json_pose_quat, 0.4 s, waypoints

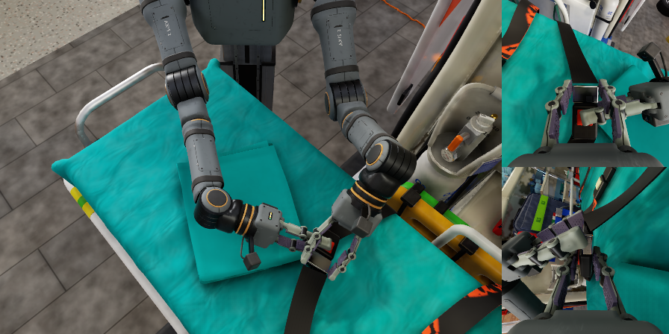R 699 183 1189, 23 94 -27, 21 -32 -92, 24. L 738 183 1218, 59 -45 -67, -42 -88 22, 48. Camera 941 65 1937, -49 -3 -87, -4 100 -1
{"right": {"position": [0.699, 0.183, 1.189], "rotation": [0.585, -0.796, -0.018, -0.157], "gripper": 0.024}, "left": {"position": [0.738, 0.183, 1.218], "rotation": [0.188, 0.900, -0.160, 0.359], "gripper": 0.048}}

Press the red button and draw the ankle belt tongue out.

{"right": {"position": [0.697, 0.183, 1.190], "rotation": [0.586, -0.795, -0.023, -0.155], "gripper": 0.000}, "left": {"position": [0.742, 0.180, 1.219], "rotation": [0.188, 0.899, -0.160, 0.361], "gripper": 0.038}}
